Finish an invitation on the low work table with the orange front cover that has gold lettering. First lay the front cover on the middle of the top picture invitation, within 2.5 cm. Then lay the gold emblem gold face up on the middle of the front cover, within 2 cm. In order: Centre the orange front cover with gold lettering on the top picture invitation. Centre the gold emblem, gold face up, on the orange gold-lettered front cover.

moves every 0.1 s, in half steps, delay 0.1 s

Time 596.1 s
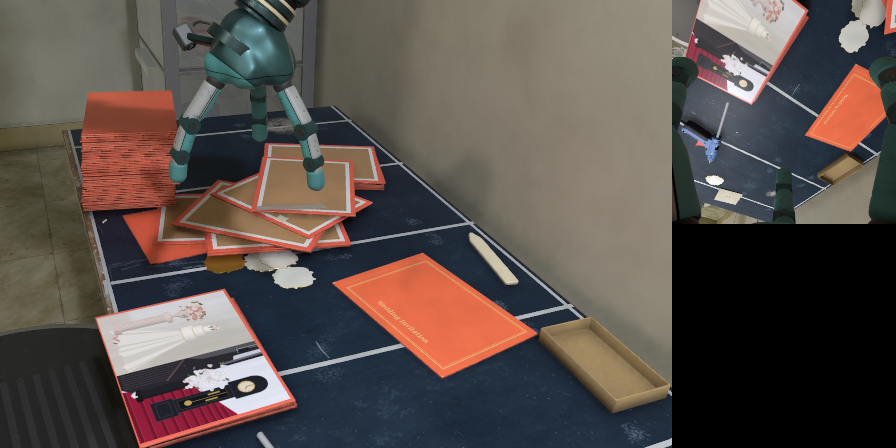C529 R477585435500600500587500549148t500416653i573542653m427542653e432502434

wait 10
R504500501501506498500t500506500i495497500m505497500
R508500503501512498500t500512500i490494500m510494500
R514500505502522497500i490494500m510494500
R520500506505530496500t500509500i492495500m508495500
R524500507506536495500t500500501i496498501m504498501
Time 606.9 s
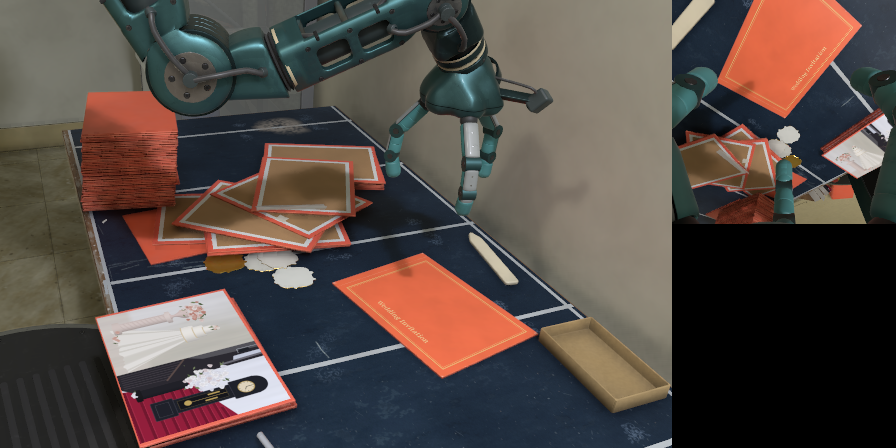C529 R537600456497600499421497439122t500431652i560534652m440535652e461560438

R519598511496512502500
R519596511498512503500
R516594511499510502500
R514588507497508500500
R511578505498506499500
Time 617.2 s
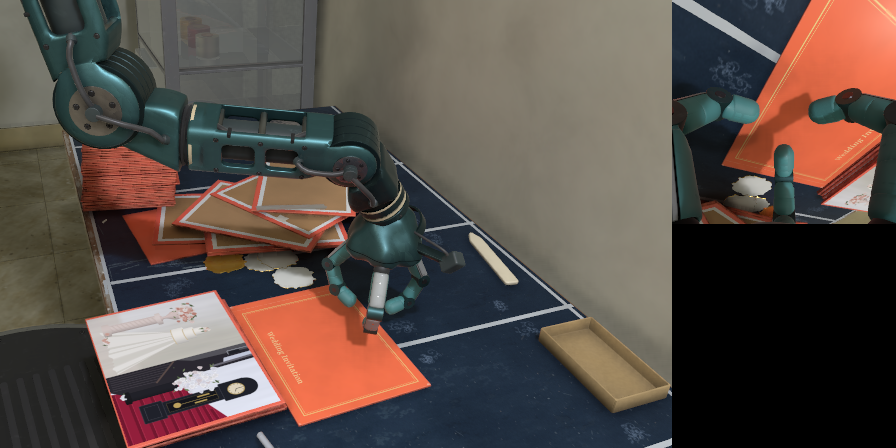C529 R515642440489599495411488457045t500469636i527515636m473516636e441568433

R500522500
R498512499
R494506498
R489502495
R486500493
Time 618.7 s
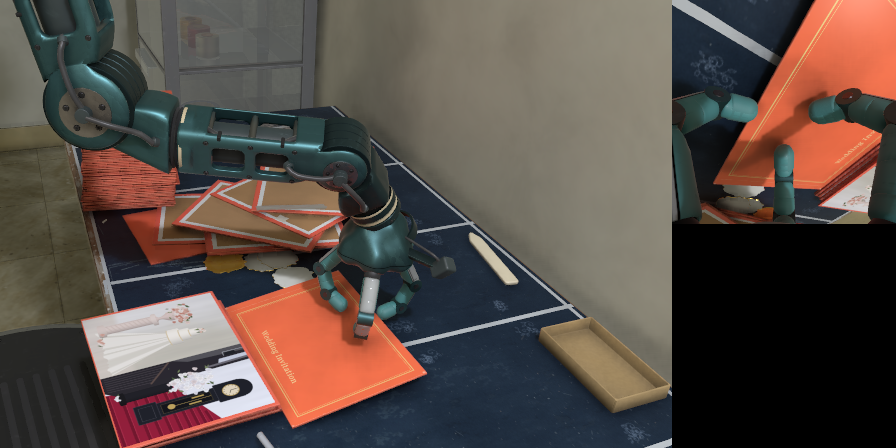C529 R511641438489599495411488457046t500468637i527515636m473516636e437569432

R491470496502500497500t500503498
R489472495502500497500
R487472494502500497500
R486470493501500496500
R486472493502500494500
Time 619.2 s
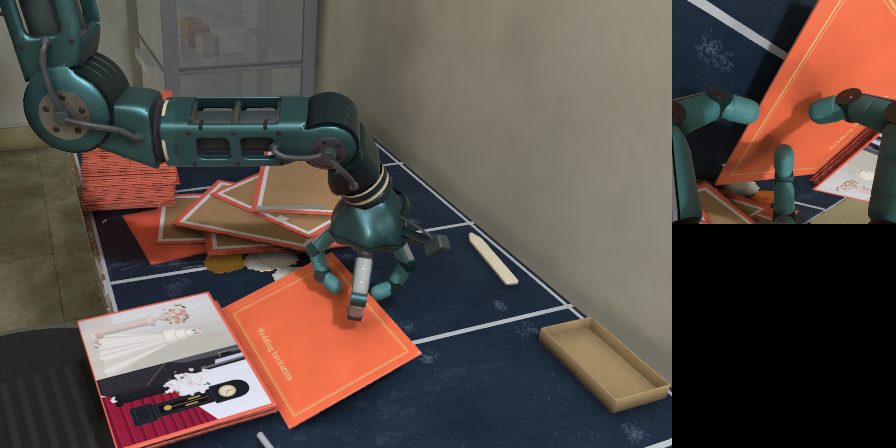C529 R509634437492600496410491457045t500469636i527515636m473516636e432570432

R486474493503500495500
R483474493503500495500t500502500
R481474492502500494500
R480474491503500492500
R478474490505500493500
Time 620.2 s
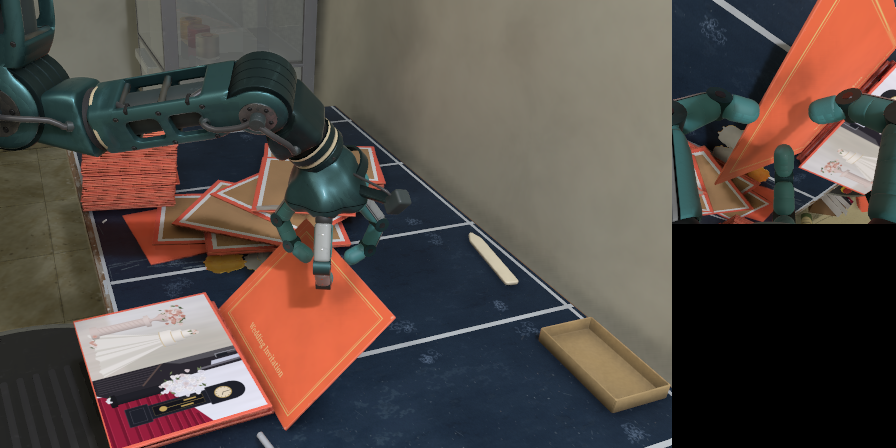C529 R500619432505600503410506457045t500469636i527515636m473516636e415570433

R470482487505500489500
R469484486505500489500t500501500
R470486484507500490500
R471490485506500492500
R473494486504500491500
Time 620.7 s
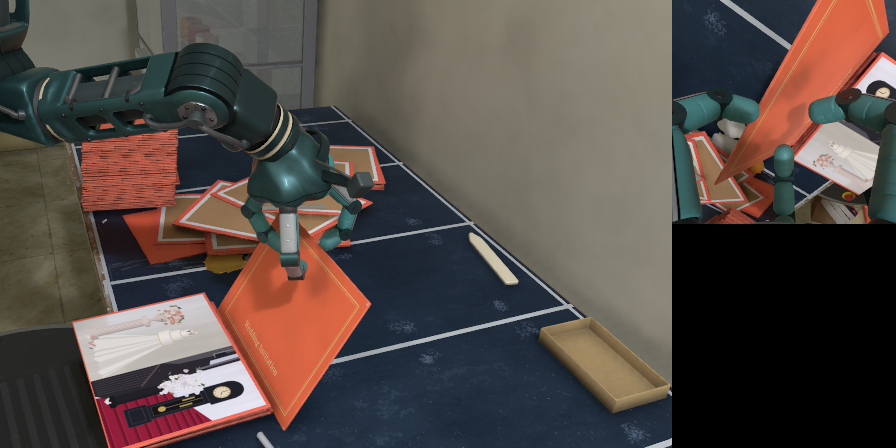C529 R492613429517598508411518457046t500469636i527515636m473516636e405569437

R476496488503500492500
hold
hold
R498504499
hold
R495504497502498501500
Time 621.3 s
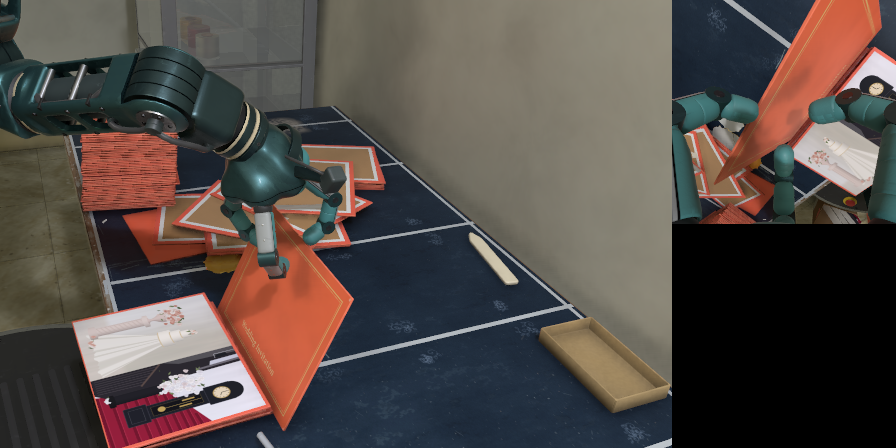C529 R488611427522597511413525458046t500469636i527515636m473516636e401568442

R478498487510494500500t500502501
R460492477518488498500
R452490471521486498500t500503501
R452494471520486499500
R453498472520488499500
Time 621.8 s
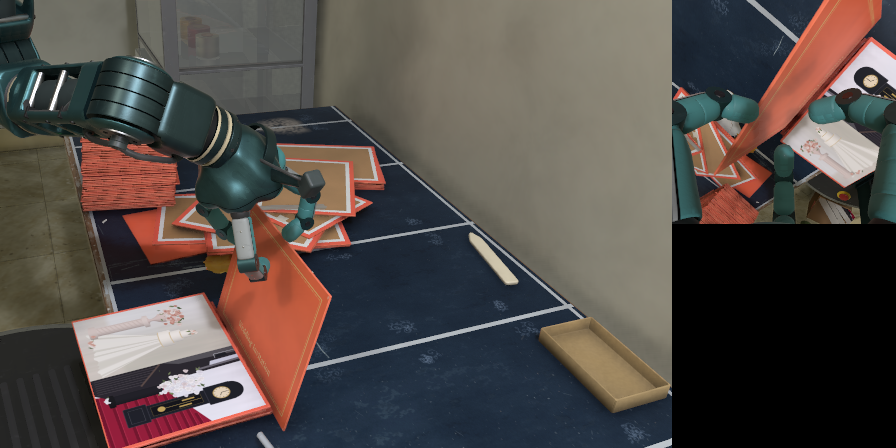C529 R481608423524595523417532455045t500469636i527515636m473516636e405568447

R455500474517490500500
R462502478514492500500
R468504480513492502500t500499500
R476504486510494502500
R485504490507496500500t500498500
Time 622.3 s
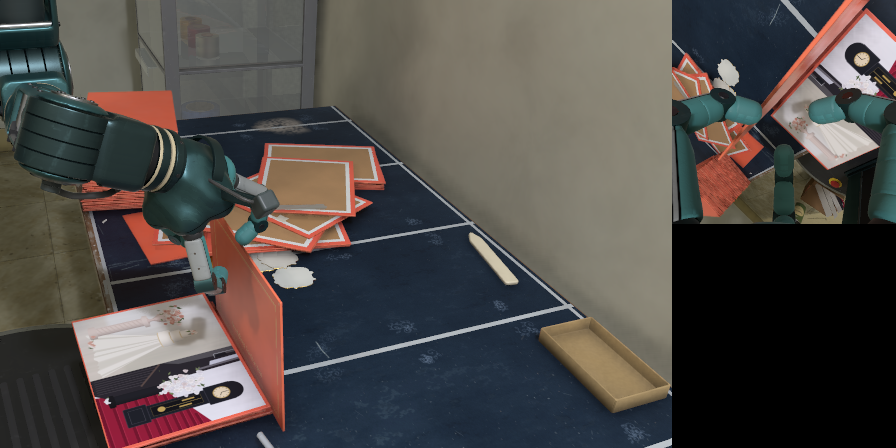C529 R470607418523589539421540453044t500471637i527515636m473516636e414569446

R492500494508500496500
R495496497510502490500
hold
hold
R502506501499500502500
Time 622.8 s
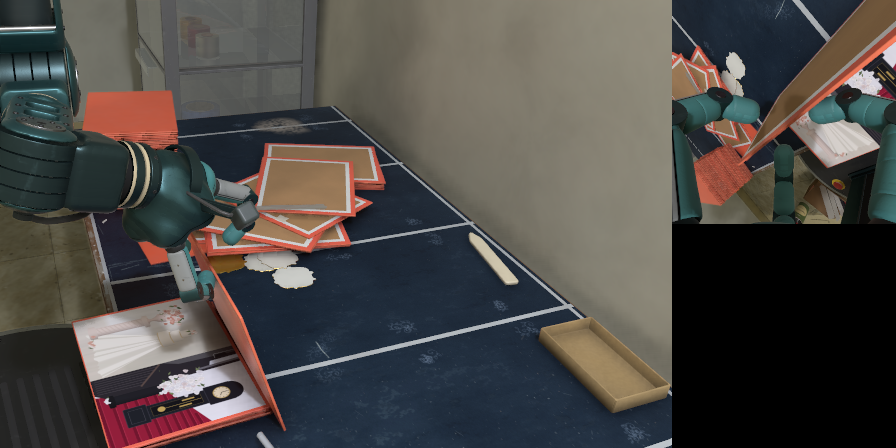C529 R468607417527585545424547456045t500469636i527515636m473516636e416570445

R504512505496500502500t500503500i498499501m502499500
R509516508487500505500t500506500i496498501m504498500
R512516511476502510500
R515514510468504512500t500504500i495497500m504497500
R516512511466506510500t500503500i495497500m504498500
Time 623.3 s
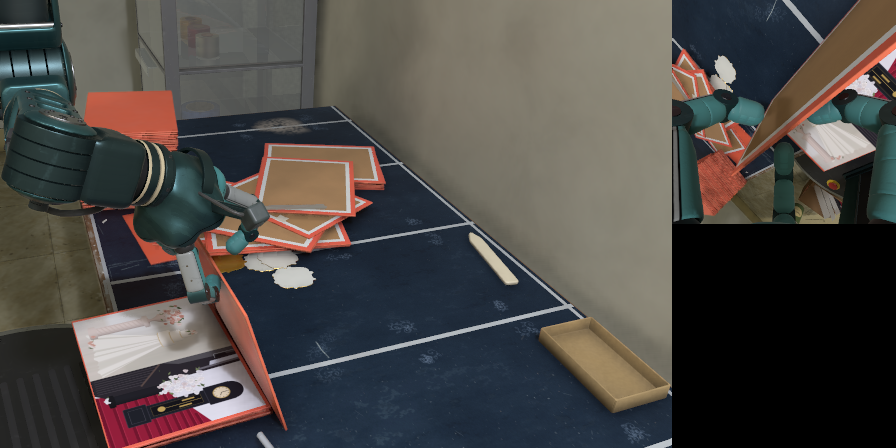C529 R470610418523590537422540452038t500474636i524514637m476514636e414569447

R518508513468510512500i495497500m504498500
R518504513472512512500t500502500i495497500m504497500
R511504508476516513500t500503500i495497500m504497500
R505504503483518515500t500503500i495497500m504497500
R503502502489512516500t500504500i495497500m504497500
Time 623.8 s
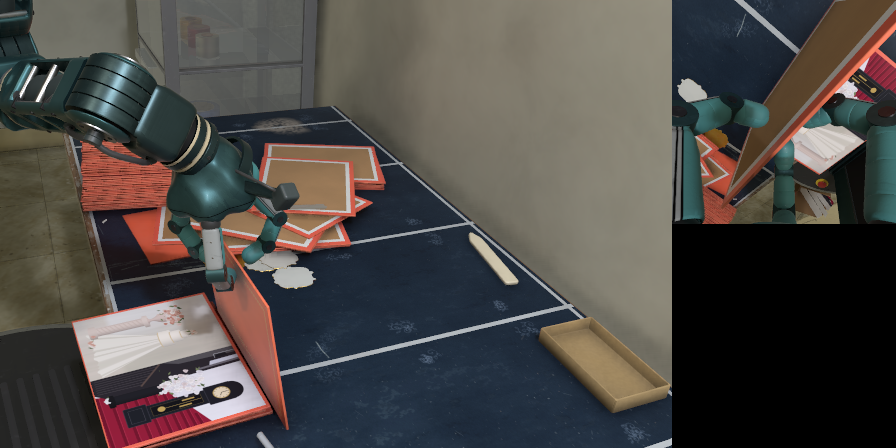C529 R473613420513599509414516452026t500478637i517510637m481511637e402567449

R508500503493504514500t500504500i495497500m504497500
R509498504495500511500t500504500i495497499m504497500
R508498503496500509500t500504500i495497499m504497500
R508498503494500508500t500504500i495497500m504497500
R505500503494500508500t500505500i496498500m504497500
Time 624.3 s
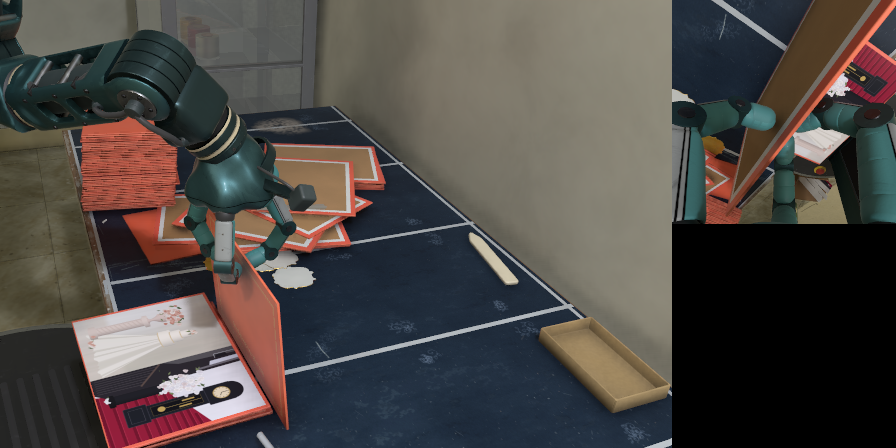C529 R475613420502600502410502456012t500484637i510506636m487507637e401568443

R503500502t500505500i496497500m505497500
R502500501499500504500t500502500i498499500m505497500
R502500501t500499500i500500499m505497500
Rt500502498i497498498m502499498
Rt500506496i493496494m505497494
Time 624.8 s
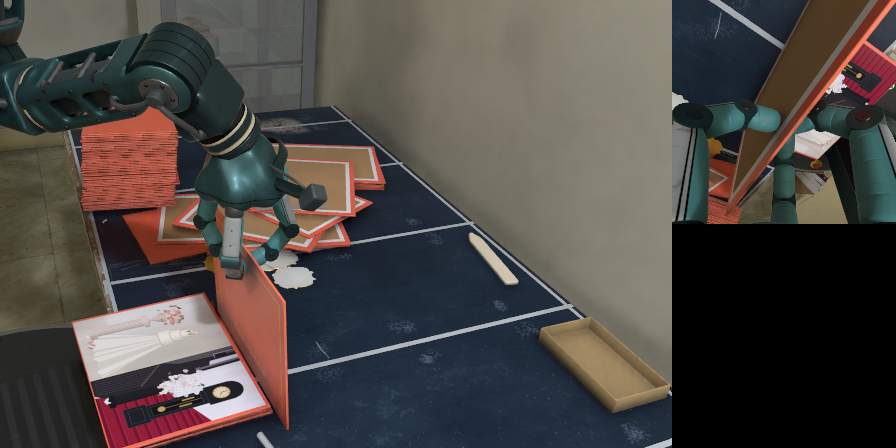C529 R475612421497600499410497456003t500487637i507504638m493504638e403568440

Rt500509494i489494491m508495491
Ri489494491m510494491
R500494500t500508495
R500488500
R502480501499500502500
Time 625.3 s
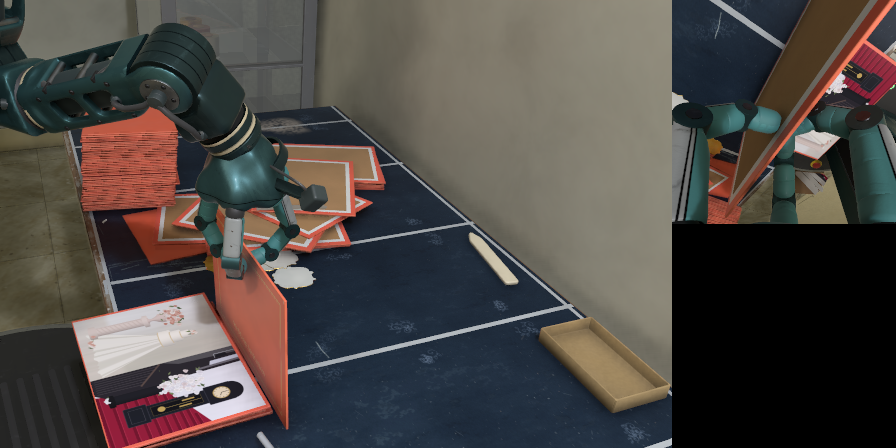C529 R475612421497600499410497456001t500488636i506504636m494504636e403568440

R502472501498500503500
R498468499497500505500
R491468496497500508500
R473478493495500511500
R456488489493500514500
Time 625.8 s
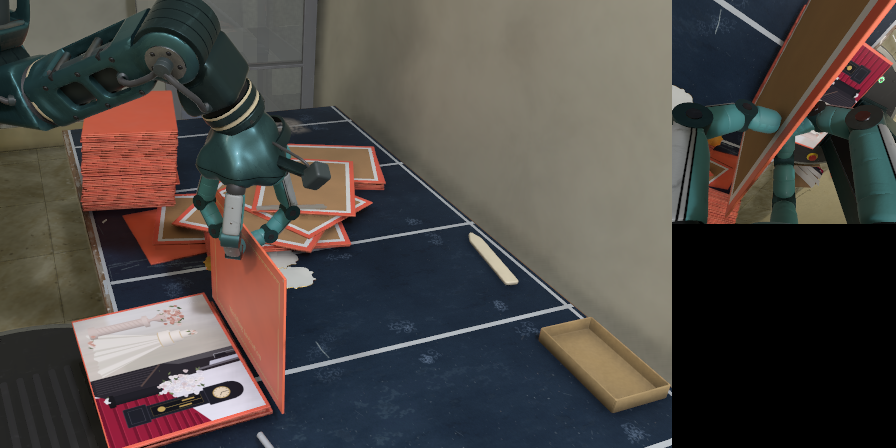C529 R475606420493600497410493456001t500488636i506504636m494504636e406569439

R438496484492500519500
R426502480490500522500
R422508480488498524500
R423508481488498524500
R437510483491500520500
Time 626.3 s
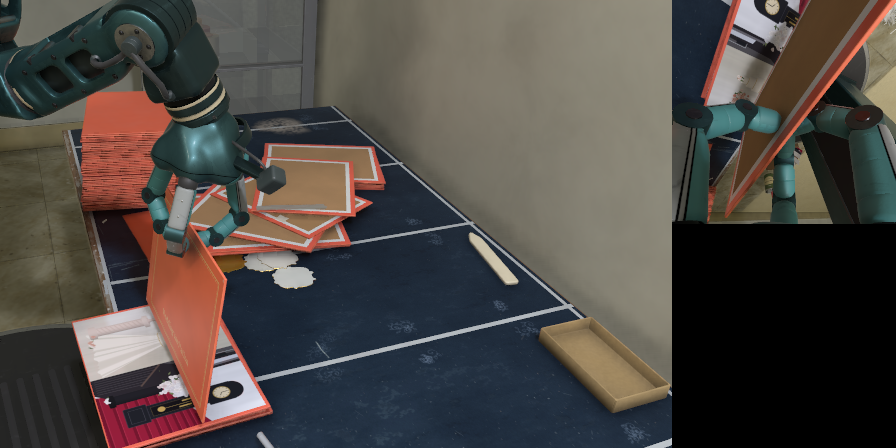C529 R458605416477597489413474457001t500488636i506504636m494504636e401568442

R453512487493500514500
R474516492496500509500
R490516498
R498512499499500502500
R500508500
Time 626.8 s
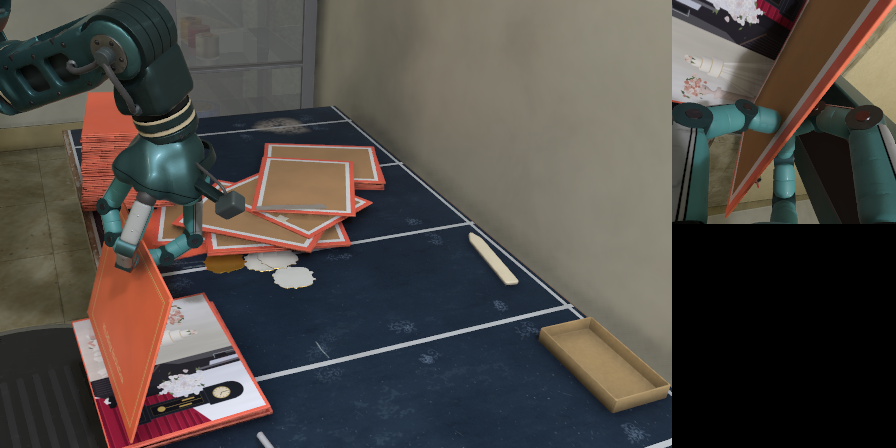C529 R447608413466593484417463459001t500488636i506504636m494504636e396566446

hold
hold
hold
R500502500499500502500t500504497i495497496m505497496
R503502502t500500499i499500500m501500500
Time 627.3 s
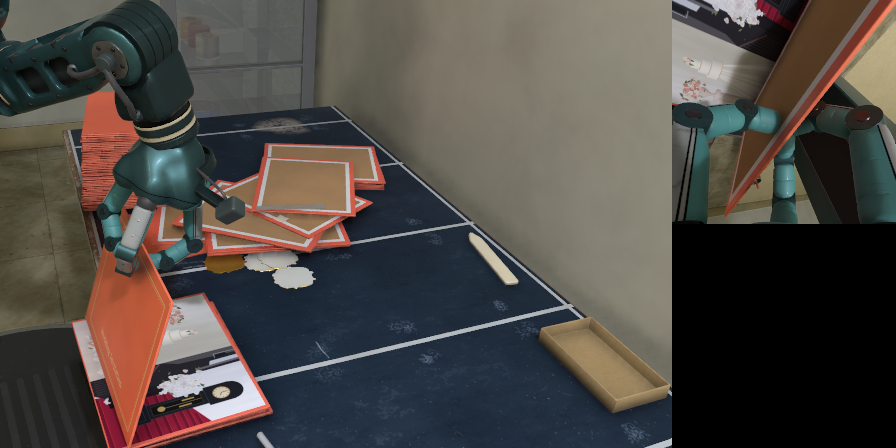C529 R447609413466593483417462459001t500488636i506504636m494504636e396566446

R508504503t500499500i501500500m499500500
R513506506499500502500t500498500i502501500m498501500
R520508509t500498500m498501499
R527510514498500503500t500497500i502501500m498501500
R533516518498500503500t500491500i509505500m491505500
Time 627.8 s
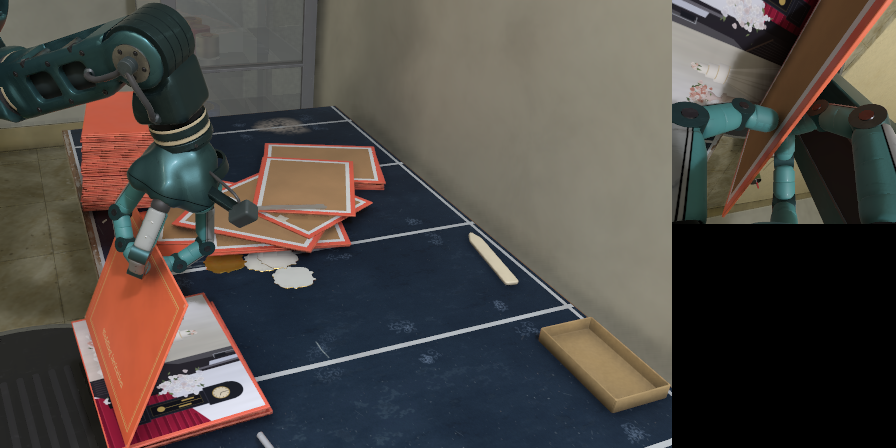C529 R450611414464592482418460459006t500485636i508505636m492505636e397567442

R538520519499500504500t500487501i514508500m487508500
R540526520499500504500t500483501i517510500m483510500
R542532520497500505500t500484502i513508500
R538540519497500505500t500487501
R535544517498500503500t500492501
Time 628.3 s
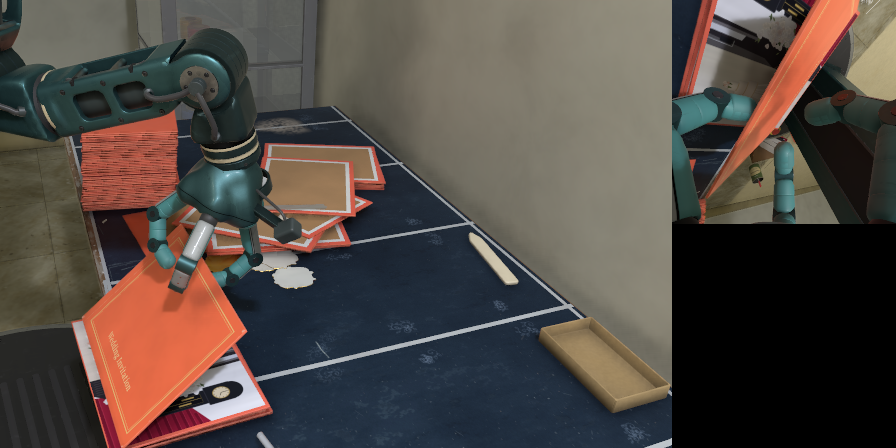C529 R460618420460589480420455460046t500464638i525514636m475515636e404569435

R529548515
R522552510500500500500t500500501
R514552507t500503500
R511550505500500500500t500507498
R507546505t500508497
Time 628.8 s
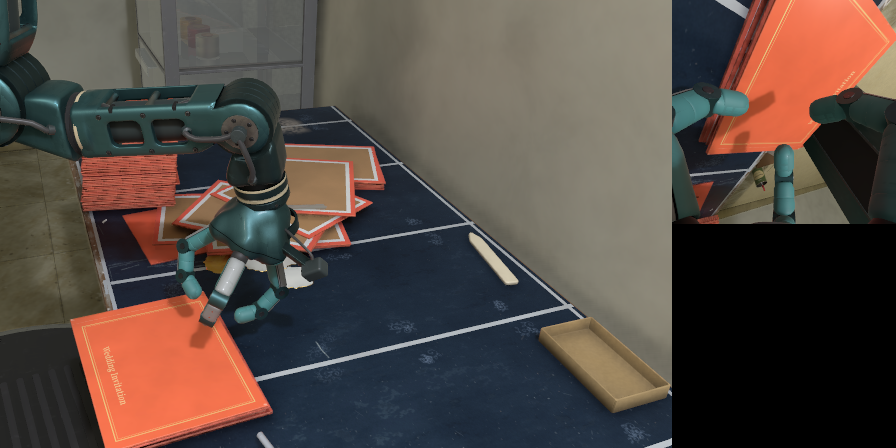C529 R466631423458588479421453461052t500461639i527516636m473516637e411570433

R505542503
R503536502
R502528501t500499502i503502504m496502504
R500516500505498493500t500495508i507504511m492504511
R498504499505498489500t500487516i512507516m491505514
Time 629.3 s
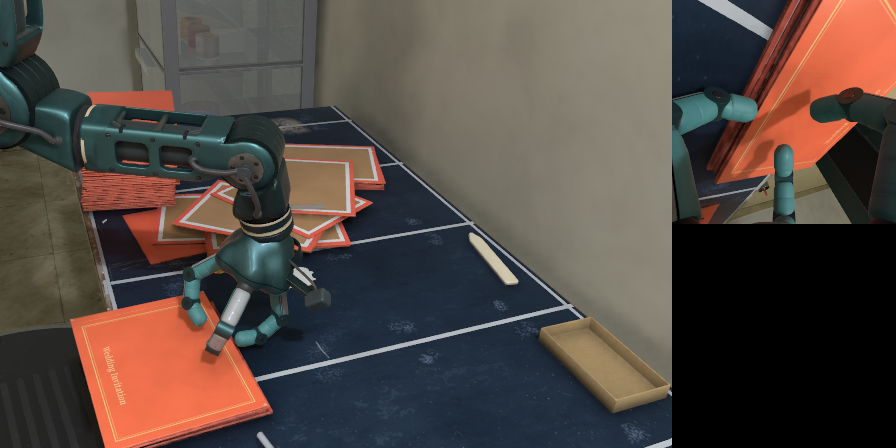C529 R467640423458588479421453461048t500467637i528516637m472516637e413570433

R497498498506500487500t500488513m492505511
R495496497506500487500m494503506
R492498497507500486500t500490504
R492500497507500486500t500489501
R492500497509500484500
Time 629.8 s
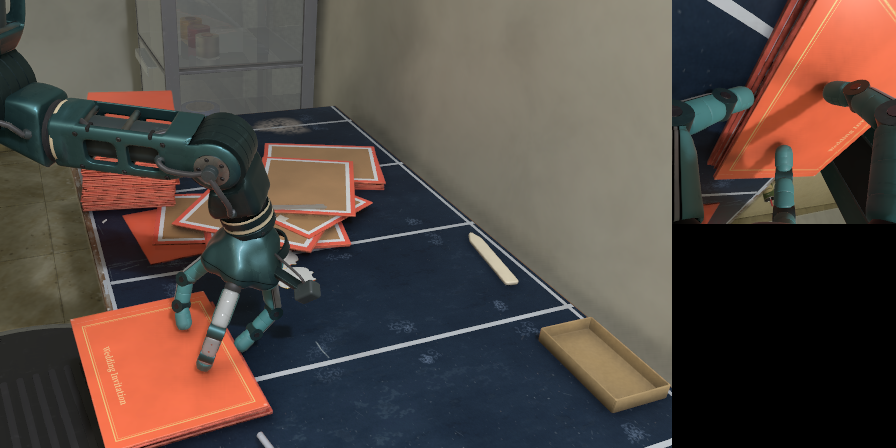C529 R467639423470594485416467457073t500458652i540523653m460523652e406569434

R493496495507500483500t500498500
R493494495506500485500t500501501
R493496495506500487500
R495498497504500491500
R496500499503500495500
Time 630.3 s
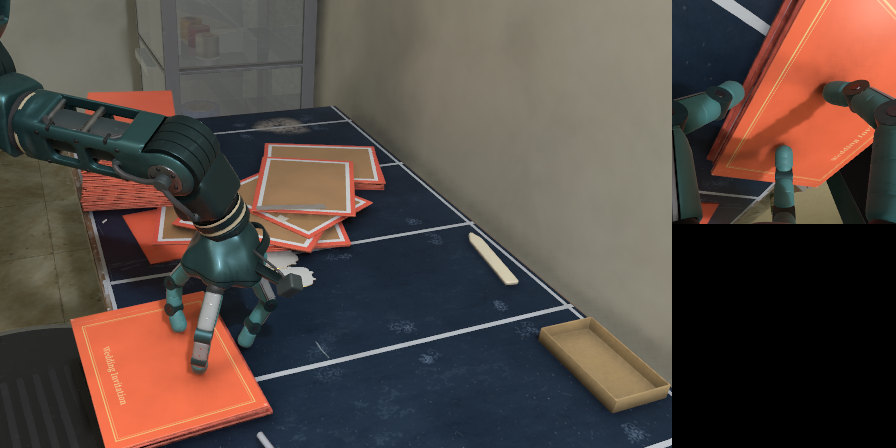C529 R466639422483598491412481456076t500453652i540523653m460523652e399567439

hold
hold
hold
R504496501
R508490503
R510478507
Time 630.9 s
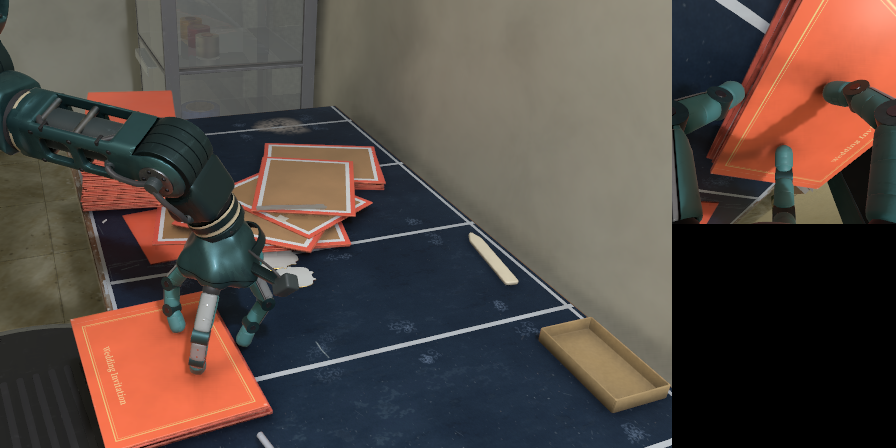C529 R465639422484598492412482455076t500454653i540523653m460523652e398567440

R511468512500498500500
R508464527500492503500
R504468547503486507500
R504480568505478511500
R501492586505472513500
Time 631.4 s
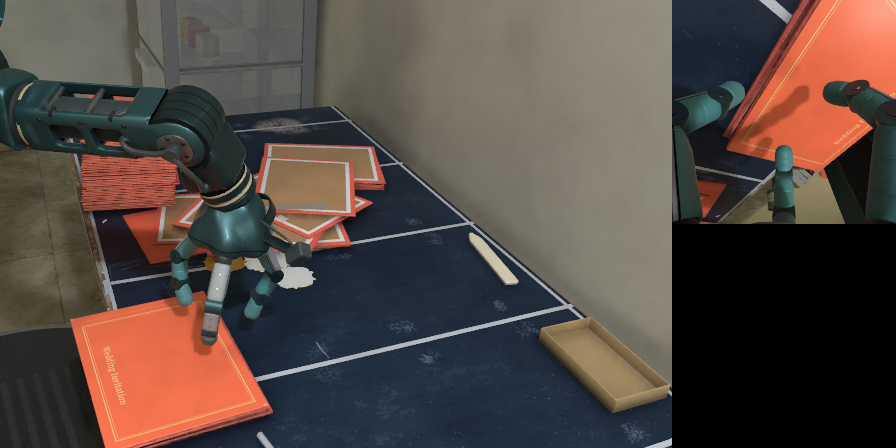C529 R468631428483598492415481451076t500454653i540523653m460523652e398567436

R500498595507468515500
R497500598507468515500
R497500598507468515500
R497500598506468516500
R498502594507468515500
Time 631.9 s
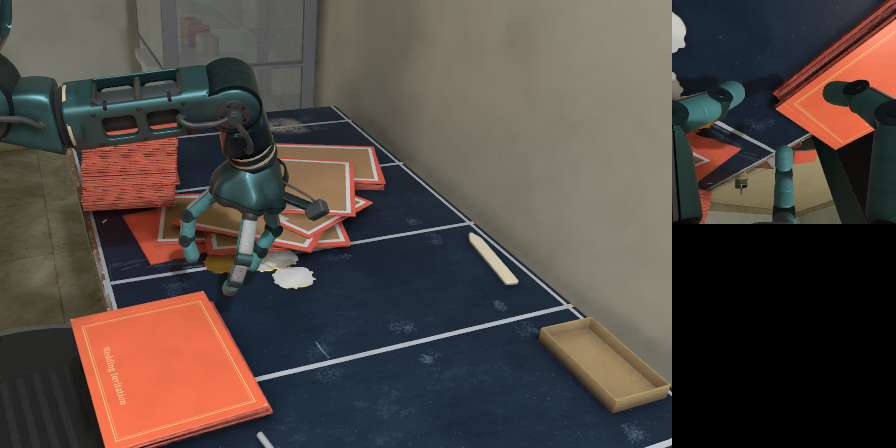C529 R467630452473596490435474429076t500454653i540523653m460523652e408569429

R499508589507472515500
R498518569506478512500
R500524546504484508500
R501526523
R501522508
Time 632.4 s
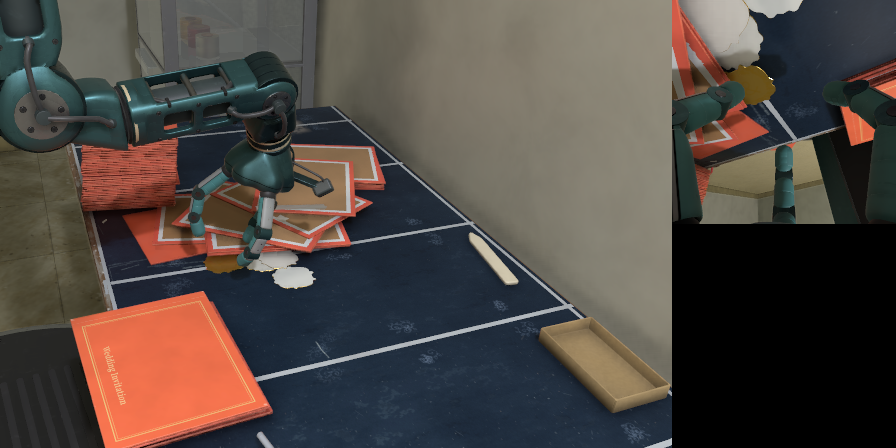C529 R466633472465593486456471415076t500454653i540523653m460523652e421571432

R500514500
hold
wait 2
R500500500
hold
Re502488501
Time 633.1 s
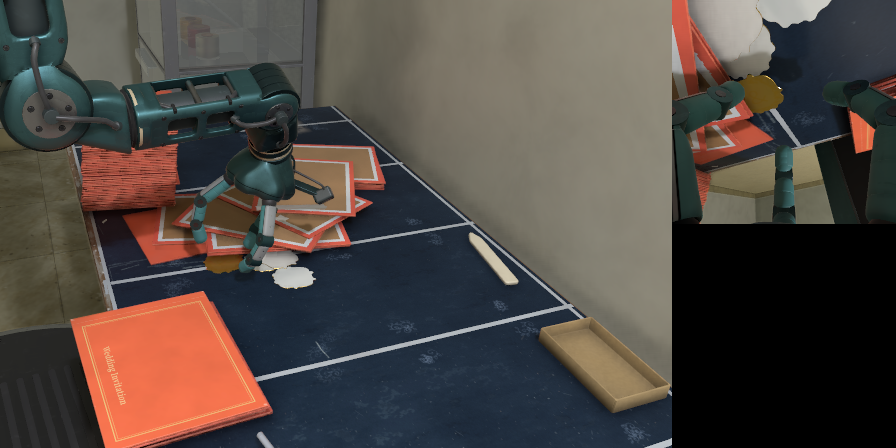C529 R467636473465593487457471414076t500454653i540523653m460523652e422571433

R500502500e503478502
Re505472503
Re505472503
Re505466503
Re507462505
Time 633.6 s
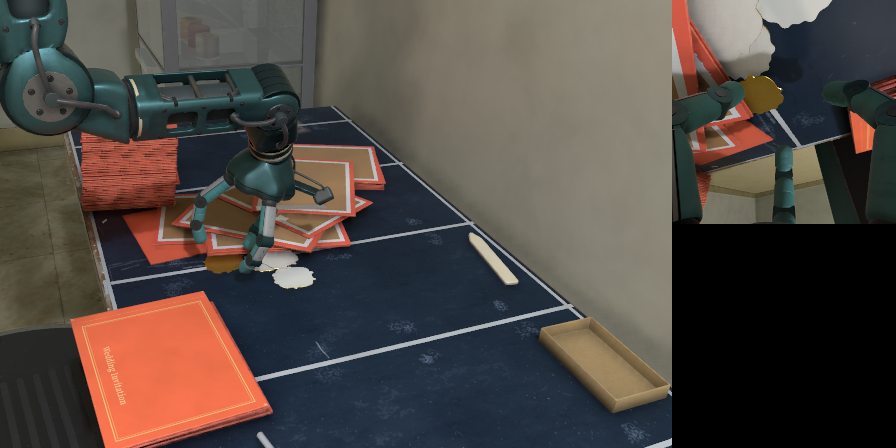C529 R467636473465593486457471415076t500454653i540523653m460523652e423565433

Re508458506
Re511458505
Re513458506
Re514458507
Re516456509
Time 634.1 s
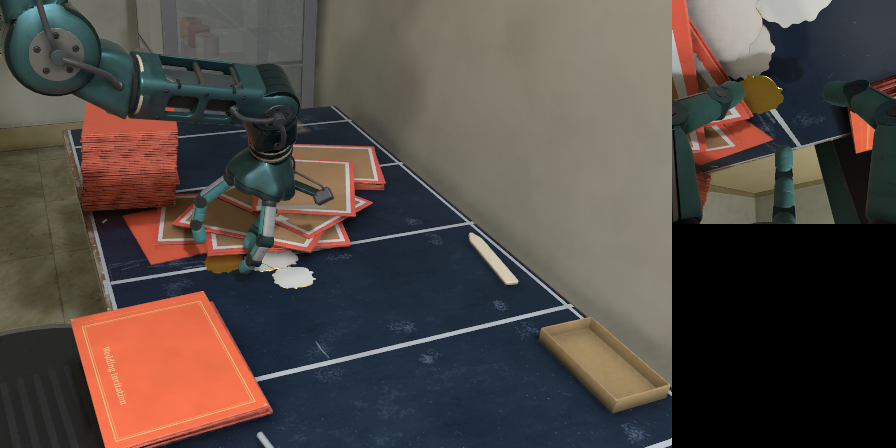C529 R467636473465593486457471415076t500454653i540523653m460523652e426555435

Re518454510
Re519454511
Re519458511
R500498500e518464510
Re516470509
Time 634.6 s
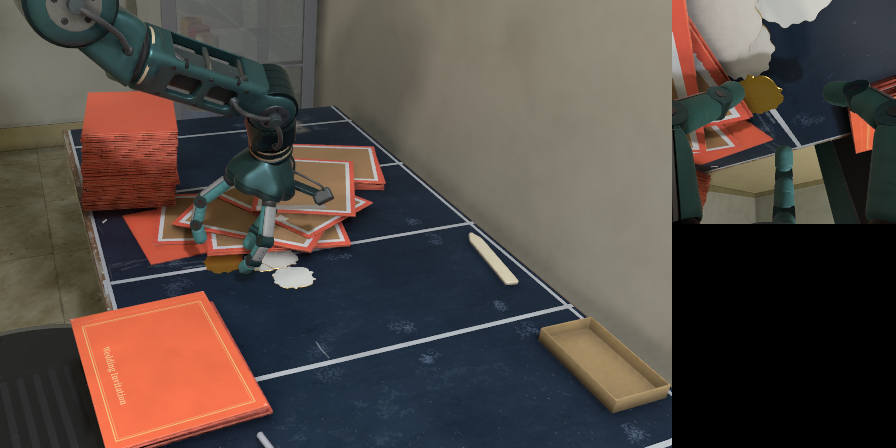C529 R467636473465593486457471415076t500454653i540523653m460523652e431543438

Re514476507
Re513482506
hold
hold
hold
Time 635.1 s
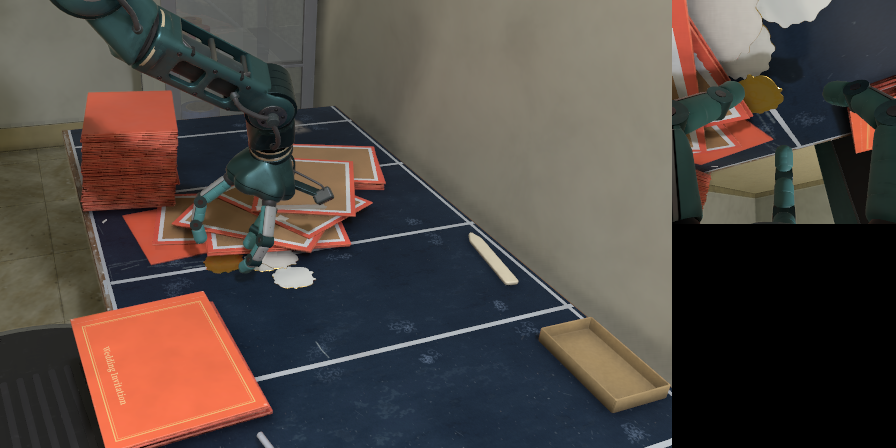C529 R467636473465593486457471415076t500454653i540523653m460523652e434537440

hold
R500504500
R498512499
R499516502500498500500
R497516505
R495510511
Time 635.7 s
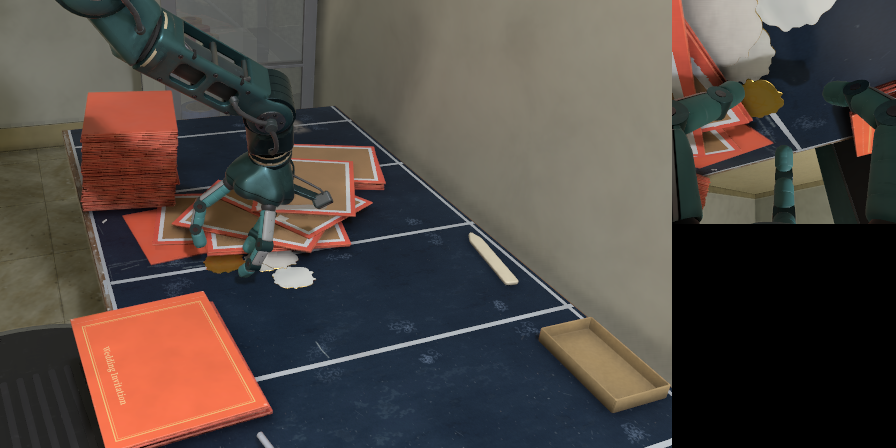C529 R466638473465593486457471414076t500454653i540523653m460523652e436537440

R490506515
R489504516t500496501
R488504514t500493501
R488504504t500491502
R483506493t500489502
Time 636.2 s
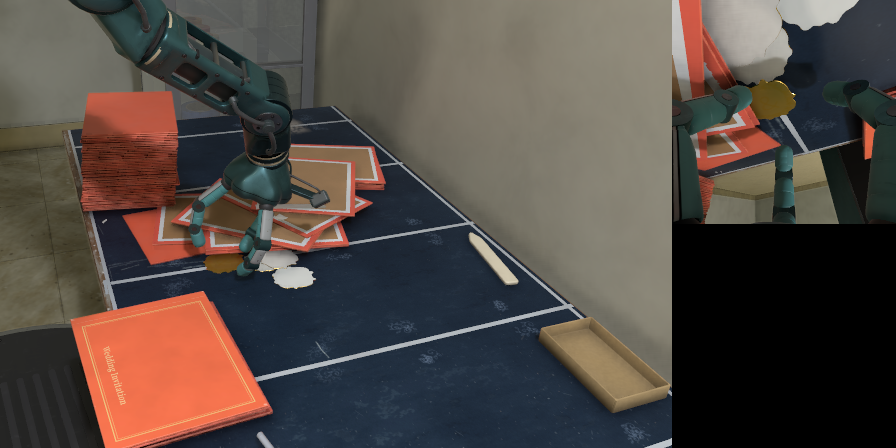C529 R465639476466593487457472414071t500461651i540523653m460523652e436536442

R477508484t500488502
R469510478t500487502
R466512476t500488502
R469510478
R482506487t500492501
